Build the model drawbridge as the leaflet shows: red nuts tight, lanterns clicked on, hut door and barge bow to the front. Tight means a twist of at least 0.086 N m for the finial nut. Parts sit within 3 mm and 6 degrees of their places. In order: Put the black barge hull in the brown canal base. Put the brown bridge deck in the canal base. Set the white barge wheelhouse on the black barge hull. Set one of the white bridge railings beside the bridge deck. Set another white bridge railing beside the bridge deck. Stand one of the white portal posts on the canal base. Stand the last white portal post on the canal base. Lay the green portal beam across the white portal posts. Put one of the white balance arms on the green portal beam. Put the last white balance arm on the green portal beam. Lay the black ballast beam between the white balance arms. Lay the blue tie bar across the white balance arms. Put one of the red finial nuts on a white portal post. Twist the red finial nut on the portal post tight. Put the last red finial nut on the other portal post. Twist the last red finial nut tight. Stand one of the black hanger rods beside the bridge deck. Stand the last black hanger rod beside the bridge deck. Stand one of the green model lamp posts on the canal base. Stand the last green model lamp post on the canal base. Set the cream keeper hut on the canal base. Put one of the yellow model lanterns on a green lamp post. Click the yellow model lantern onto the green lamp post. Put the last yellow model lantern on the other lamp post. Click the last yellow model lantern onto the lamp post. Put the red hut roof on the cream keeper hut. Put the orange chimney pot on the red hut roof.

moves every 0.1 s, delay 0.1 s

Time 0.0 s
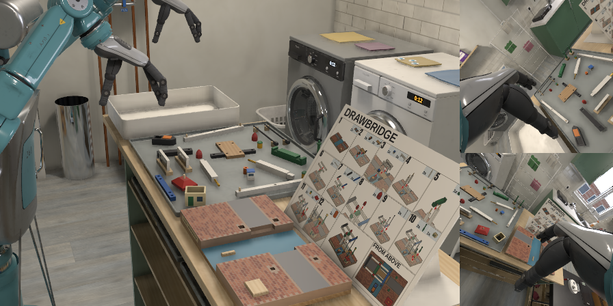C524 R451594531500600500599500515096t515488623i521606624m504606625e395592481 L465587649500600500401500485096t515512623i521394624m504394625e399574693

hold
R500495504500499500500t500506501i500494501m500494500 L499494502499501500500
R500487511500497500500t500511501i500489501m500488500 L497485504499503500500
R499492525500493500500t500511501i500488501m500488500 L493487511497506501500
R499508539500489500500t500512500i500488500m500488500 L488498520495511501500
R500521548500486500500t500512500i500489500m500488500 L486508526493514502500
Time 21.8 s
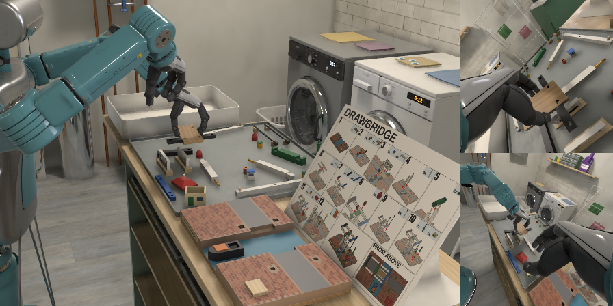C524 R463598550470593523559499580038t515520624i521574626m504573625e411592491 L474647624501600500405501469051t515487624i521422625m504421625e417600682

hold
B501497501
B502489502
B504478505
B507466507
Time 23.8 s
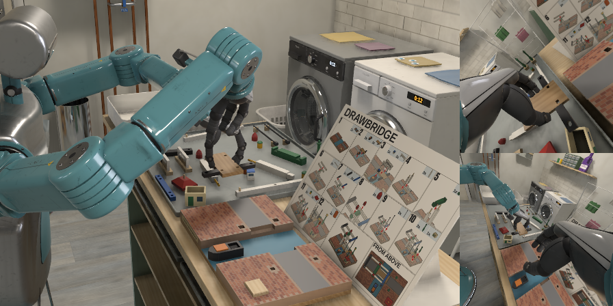C524 R496598498468593519550500587038t515520624i521574626m504573625e451592434 L499647572500600500409500459051t515487624i521422625m504421625e436600623

B503466508
B504455509
B505447511
B506442513
B506439514
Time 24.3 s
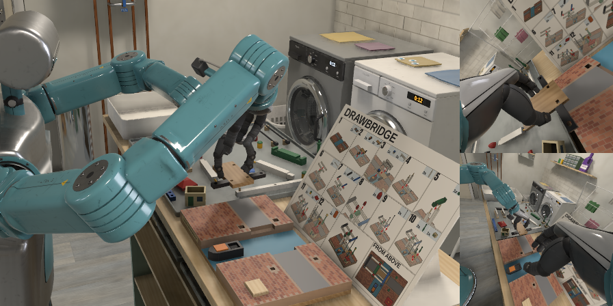C524 R505598481467593518547499588038t515520624i521574626m504573625e461592418 L506647555500600500410500456051t515487624i521422625m504421625e440600607

B506437514
B506438513
B505442512
B505448511
B504455510
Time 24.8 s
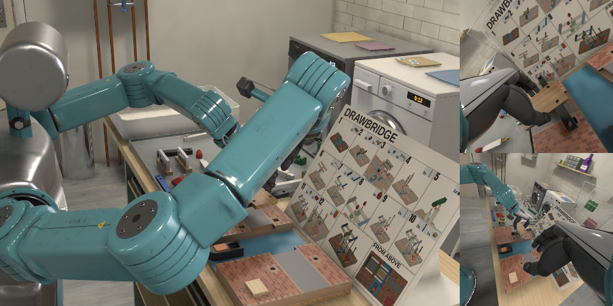C524 R520598457466593516542499591038t515520624i521574626m504573625e479592391 L517647531500600500413500451051t515487624i521422625m504421625e448600579

B503464509
B502474506
B501485503
hold
hold
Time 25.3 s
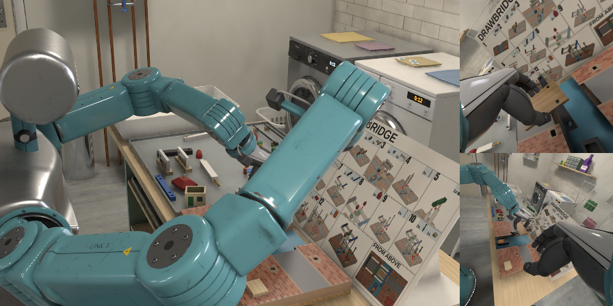C524 R528598446466593516540499592038t515520624i521574626m504573625e490592378 L522647520500600500414500449051t515487624i521422625m504421625e453600564

L502499493498503499500 B500500500
L505500483495507499500
L507510475493510498500
L507521474492511498500
L504523483495507499500
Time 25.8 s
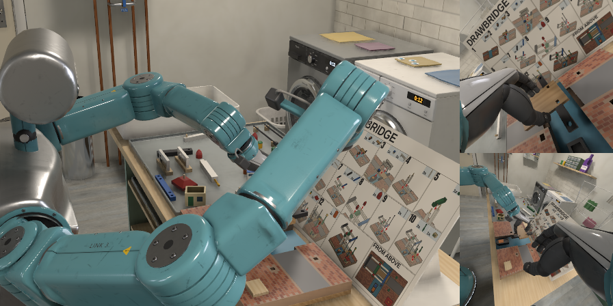C524 R527598446466593516540499592038t515520624i521574626m504573625e490592378 L524650512501600492409498459051t515487624i521422625m504421625e454602563

L502518494498502499500
L500513499
L500509500
hold
L500501500
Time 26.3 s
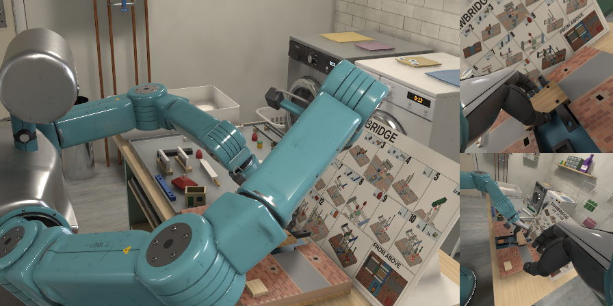C524 R527598446466593516540499592038t515520624i521574626m504573625e490592377 L525657509502599489407498463051t515487624i521422625m504421625e456609563

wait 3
L500502500
L500504500501500500500
L500505500
L500505500
L500504500501500501500e500498499
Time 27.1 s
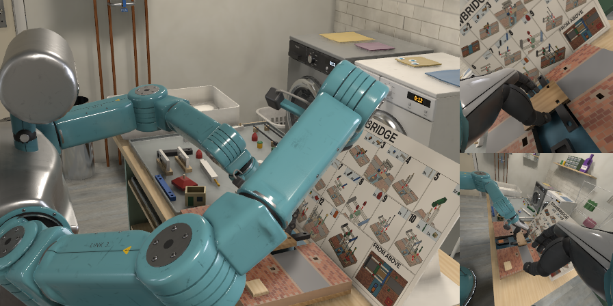C524 R527598446466593516540499592038t515520624i521574626m504573625e490592377 L525659509502599490407498463051t515487624i521422625m504421625e456609563

L500503501502500501500
L500502500502500501500
L500504500502500501500
L500504500502500501500
L500504500502500501500
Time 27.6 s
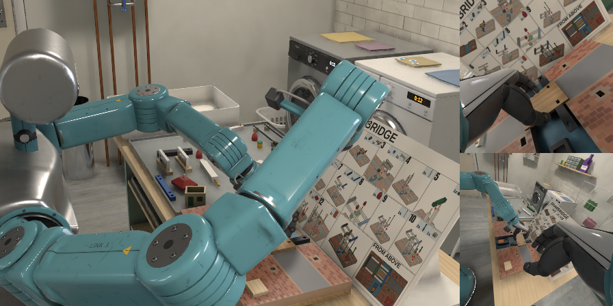C524 R527598446466593516540499592038t515520624i521574626m504573625e490592377 L525661509500600493407498463051t515487624i521422625m504421625e456609562

L500503500502500501500
L500503500502500501500
L500502500
hold
L500501500
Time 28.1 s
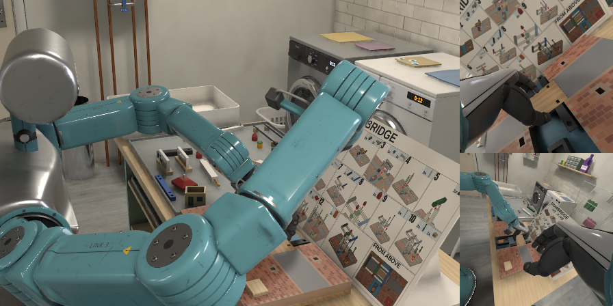C524 R527598446466593516540499592038t515520624i521574626m504573625e490592377 L525662509499600496407498463051t515487624i521422625m504421625e457609560

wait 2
Lt500490499i500506499m500503500
Lt501500500i500501500m500501500
Lt500501500i500499500m500499500
Lt500501500i500498500m500498500
Lt500501500i500498500m500497500
Lt500502500i500497500m500497500
Lt500504500i500496500m500496500
Lt500503500
Lt500501500
Li500499500
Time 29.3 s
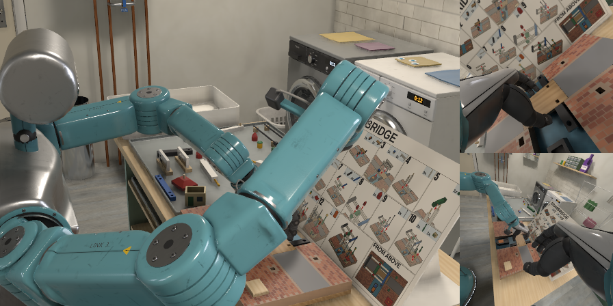C524 R527598446466593516540499592038t515520624i521574626m504573625e490592377 L525663509499600496407497463062t515492624i521416625m504415625e457610560

L500493500t500503500i500496500m500497500
L500482500t500503500
L499476508501501500500t500494500i500507500m500506500
L498479522501502500500t500488500i500512500m500512500
L496486537500504500500t500488500i500512500m500512500e483492529
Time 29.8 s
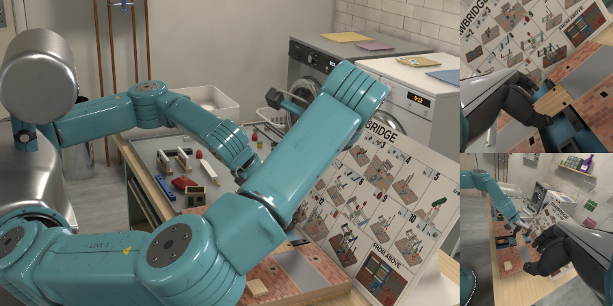C524 R527598446466593516540499592038t515520624i521574626m504573625e490592377 L525655511499600497407498464060t515491625i521417625m504416625e456607561

L495492548500505500500t500489500m500510500e477497537
L494495554501505500500t500497500i500505500m500505500e474502538
L493497555501505500500t500497500i500504500m500504500e472503536
L493497555500506500500t500501500i500501500m500501500e471503533
L494496556500506500500t500494499i500503499m500502499e471503529
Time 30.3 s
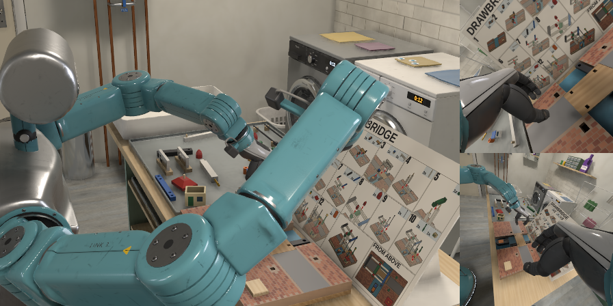C524 R527598446466593516540499592038t515520624i521574626m504573625e490592377 L522651538499600498404499473037t515480625i521428625m504429625e445605579

L494496556501505500500t500498500i500501500m500501500e472504525
L494496555501505500500t500496500i500503500m500501500e472504522
L494497555501505500500t500492498i500506499m500503499
L494497555501505500500t499500500i500500501m500499500
L493497555501506500500t500502500i500498500
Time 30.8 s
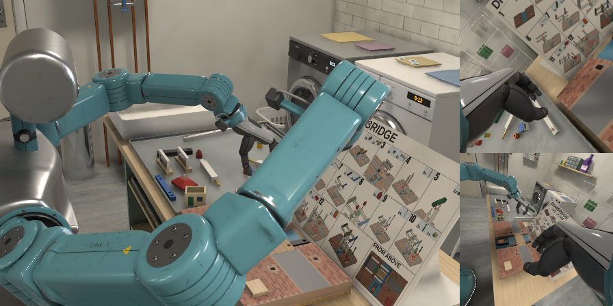C524 R527598446466593516540499592038t515520624i521574626m504573625e490592377 L520649569499600499401499483026t515473624i521433625m504431624e430608593

L493496555501506499500m500498501
L495502548501505499500
L496514534501503500500i500499500e492506505
L498521519
L499519508500501500500
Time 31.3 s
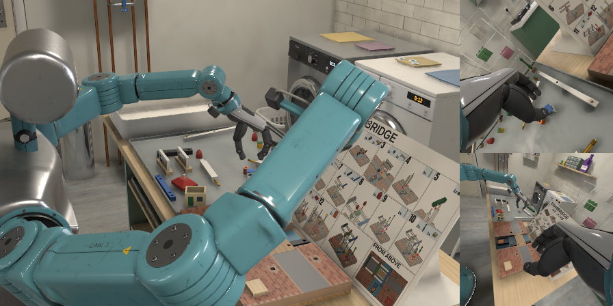C524 R527598446466593516540499592038t515520624i521574626m504573625e490592377 L517652593500600500400500491032t515477624i521430625m504429625e422612598

L500513502
L500506500
hold
hold
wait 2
L500509499
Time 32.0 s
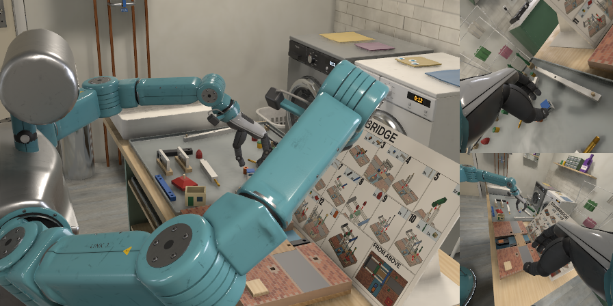C524 R527598446466593516540499592038t515520624i521574626m504573625e490593378 L517657594500600500400500492032t515477624i521429625m504429625e421614599

L500517499
L500517499500499500500
L500512500
L499507500
hold
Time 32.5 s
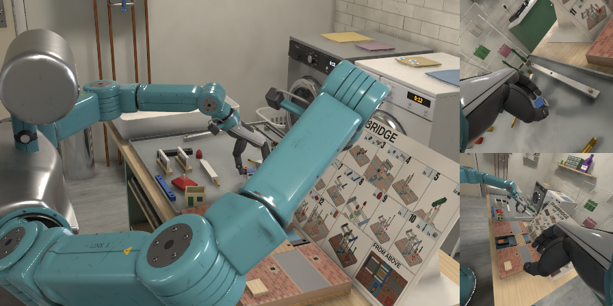C524 R527598446466593516540499592038t515520624i521574626m504573625e490593378 L517663594500600500400500491032t515477624i521429625m504429625e421617599

hold
Lt500498500i500502500m500503500
Lt500496500i500504500m500505500
Lm500505500
Lt500496500i500504500m500505500
Lt500497500i500504500m500505500
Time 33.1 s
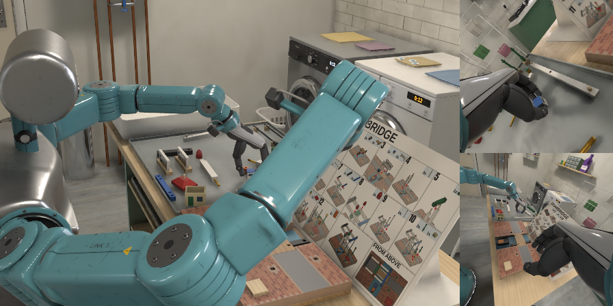C524 R527598446466593516540499592038t515520624i521574626m504573625e490593378 L517664594500600500400500491026t515473624i521433625m504434625e421617599

Lt500497500i500504500m500505500
Lt500497500i500504500m500505500
Lt500497500i500504500m500506499
Lt500501500i500502500m500500499
Lt500494499i500503499m500502499
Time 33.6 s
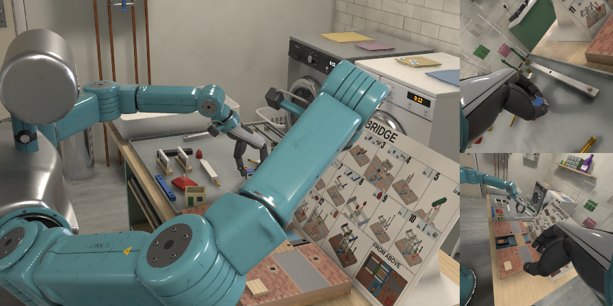C524 R527598446466593516540499592038t515520624i521574626m504573625e490593378 L517664594500600500400500491017t515471624i521438625m504440626e421617599

Lt501486496i500506498m500504498
Lt501481494i499509497m501506498
L500499500i499510496
L500494500t501483494i499511496m501508497
L501489500t501483495m500508497
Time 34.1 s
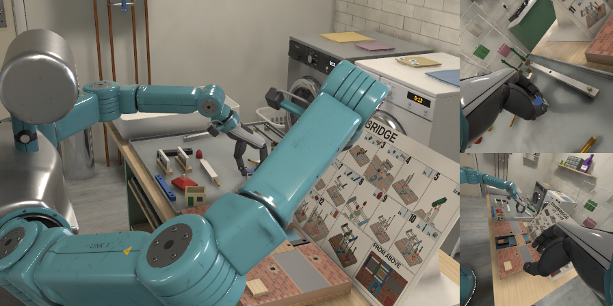C524 R527598446466593516540499592038t515520624i521574626m504573625e490593378 L517664594500600500400500491015t516469624i521439625m504439625e421617599

L500487500
L500488500
L500493500
hold
L500500500
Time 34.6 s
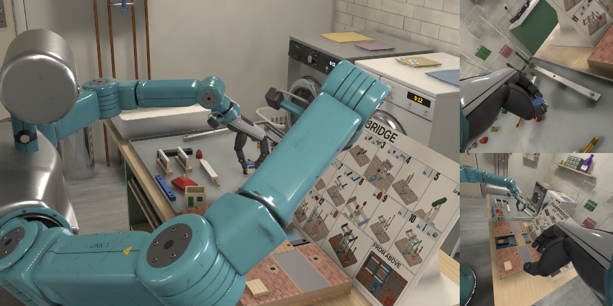C524 R527598446466593516540499592038t515520624i521574626m504573625e490593378 L517658594500600500400500491015t515469624i520439625m504440625e421615599

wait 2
L499489496500502500500
L499479489500505500500e499490499
L497482476500510500500e499490499
L495491465500515500500
L495496459500518500500
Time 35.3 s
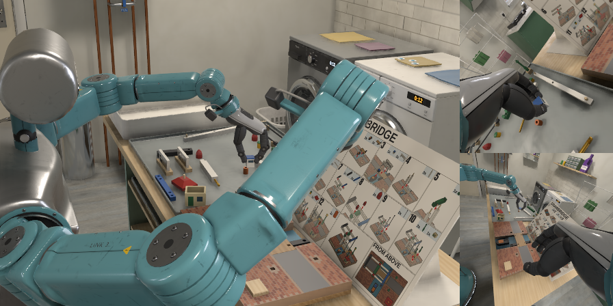C524 R527598446466593516540499592038t515520624i521574626m504573625e490592377 L516652588500600500400500499015t515469624i520439625m504440625e421612598

L495497457500518500500
L495497456500518500500
L494498457500519500500
L495498457500519500500e507497496
L495498457499518500500
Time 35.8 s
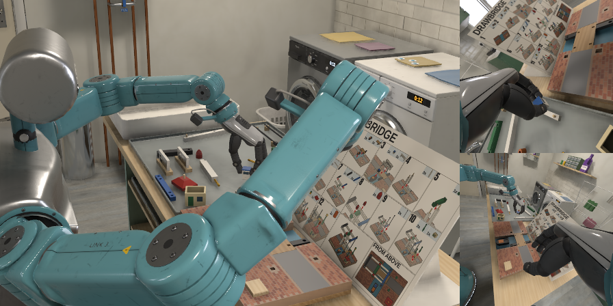C524 R527598446466593516540499592038t515520624i521574626m504573625e490592377 L513650565501600501406500533015t515469624i520439625m504440625e423613597

L495497456499518500500
L494498456500519500500
L495497457500519499500
L495497457500518500500
L494497457500518500500
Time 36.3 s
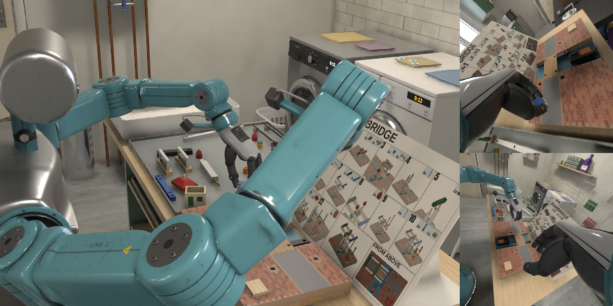C524 R527598446466593516540499592038t515520624i521574626m504573625e490592377 L510649542502600501423501564015t515469624i520439625m504440625e430612593

L494498457500518500500e519499486
L495498457499518500500e520498484
L495498457499518500500
L495497457500519500500
L495499458500518500500
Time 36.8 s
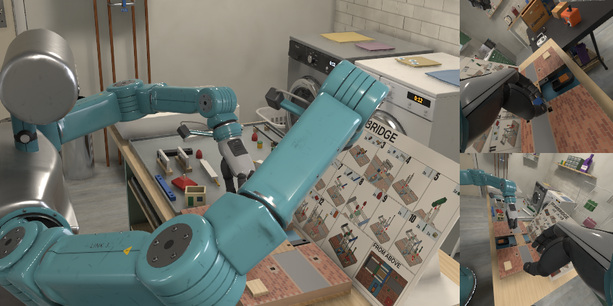C524 R527598446466593515540499592038t515520624i521574626m504573625e490592378 L506648518502600500449501586015t515469624i520439625m504440625e441612585

L496506465500515499500
L496513474500511499500
L498516486499506500500
L499516495
L500513500
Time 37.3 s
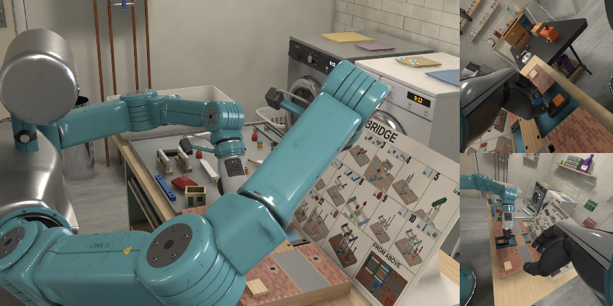C524 R527598446466593516540499592038t515520624i521574626m504573625e490592378 L504652502502600500472501596015t515469624i520439625m504440625e449616576

L500509501e499500501
Le500498500
L500501500
hold
hold
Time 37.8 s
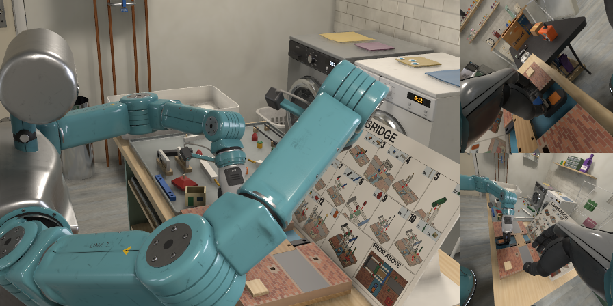C524 R527598446466593516540499592038t515520624i521574626m504573625e490592377 L504656501502600499472502596015t515469624i520439625m504440625e449617576

hold
L500501500501501500500
L500503501
L500505500
L500506500
L500505500
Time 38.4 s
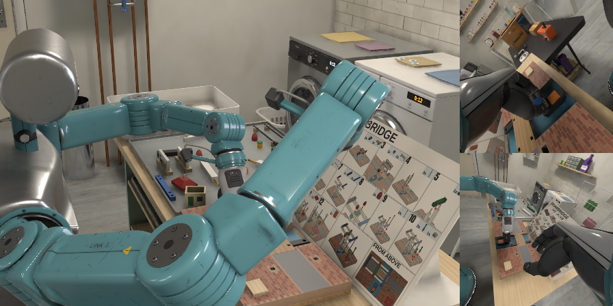C524 R527598446466593516540499592038t515520624i521574626m504573625e490592377 L504657502502600500472501596015t515469624i520439625m504440625e449618576

L500503500
L500503500
L500503500
L500502500
hold
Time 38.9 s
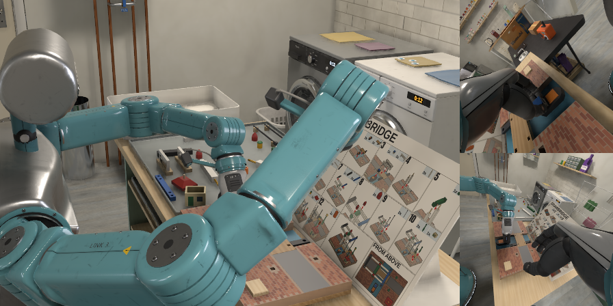C524 R527598446466593516540499592038t515520624i521574626m504573625e490592378 L504659502502600500472501596015t516469624i520439625m504440625e449619576

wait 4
L500500500t500487496i500508498m500505498
Lt500495499i500503499m500502499
Lt500501500i500499500m500499500
Lt500501500i500499500m500499500
Lt500502500i500498500m500498500
Lt500502500i500498500m500498500
Lt500503500i500497500m500497500
Li500498500m500497500
Lt500501500m500496500
Li500499500
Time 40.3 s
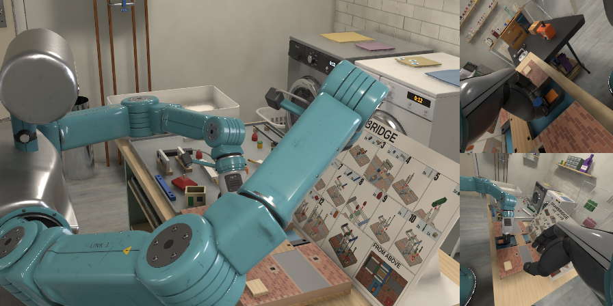C524 R527598446466593516540499592038t515520624i521574626m504573625e490592378 L504659502502600500472501596024t515473624i521434625m504436626e449619576

L500498500t500501500i500497500m500497500
L500489500t500503500i500496500m500497500
L500478501t500497500i500502500m500503499
L499473506501498500500t500495499i500503500m500503499
L496476513501494500500t500498500i500501500m500503500
